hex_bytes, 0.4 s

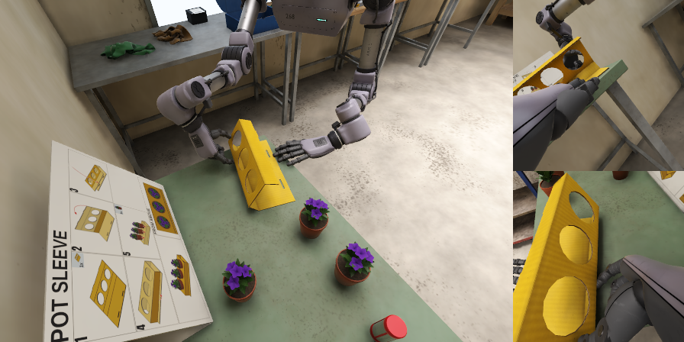R -112 542 570, 56 68 47, 6 53 -84, 48, tips 14 3 124, 24 88 125, 5 43 74, -11 40 66, -27 37 59. L 128 640 593, -40 92 -6, 91 40 13, 31, tips 56 -104 74, 30 -144 94, 5 -156 99, -20 -146 96, -44 -123 85. Base. Camera 1445, -3 75 66, 100 4 0

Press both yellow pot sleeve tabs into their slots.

86E7CF8656229678DC82B800800800800800800800800800800800800800800800800800800800800800D2980080080080380A82B800828827800800800800800800800800800
